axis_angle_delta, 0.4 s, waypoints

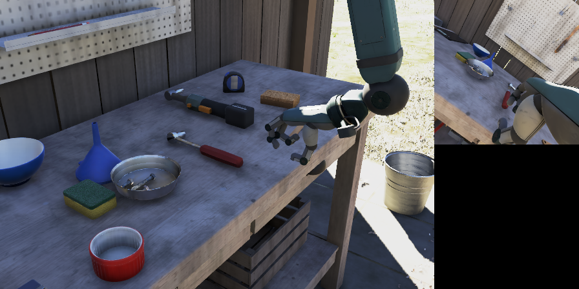R 319 352 93, 12 30 -95, 70 65 30, 18, tips 17 24 107, 17 70 108, 6 44 74. Camera -460 584 528, 88 -11 -46, -12 -99 0

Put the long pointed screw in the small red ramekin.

position: 3.1 13.6 1.2; rotation: -0.51 0.81 0.29 9.7; gripper: 1.6; thumb: 0.1 0.2 0.0; index: 0.0 -0.4 -0.1; middle: 0.0 0.0 0.0
